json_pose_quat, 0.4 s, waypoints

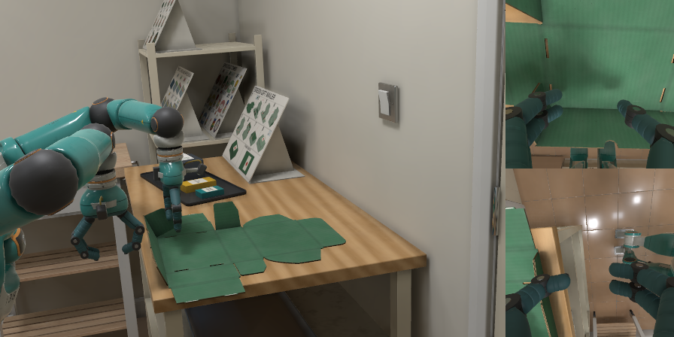R 364 -161 83, 1 1 -100, -100 1 -1, 44, tips 0 -31 129, 12 30 130, -12 30 131. L 517 43 71, -1 -1 -100, -2 -100 1, 70, tips 0 45 145, 12 -43 145, -12 -43 145. Base. Camera 390 -1341 539, 22 94 -25, 97 -24 -6
{"right": {"position": [0.364, -0.161, 0.083], "rotation": [0.006, -0.703, 0.712, -0.001], "gripper": 0.044, "thumb": [0.000, -0.031, 0.129], "index": [0.012, 0.030, 0.130], "middle": [-0.012, 0.030, 0.131]}, "left": {"position": [0.517, 0.043, 0.071], "rotation": [0.003, 1.000, -0.010, -0.007], "gripper": 0.070, "thumb": [0.000, 0.045, 0.145], "index": [0.012, -0.043, 0.145], "middle": [-0.012, -0.043, 0.145]}, "base": [0.000, 0.000, 0.000]}

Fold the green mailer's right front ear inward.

{"right": {"position": [0.364, -0.161, 0.013], "middle": [-0.012, 0.030, 0.130]}, "left": {"position": [0.517, 0.043, 0.013], "rotation": [0.004, 1.000, -0.010, -0.007], "thumb": [0.000, 0.044, 0.145]}}
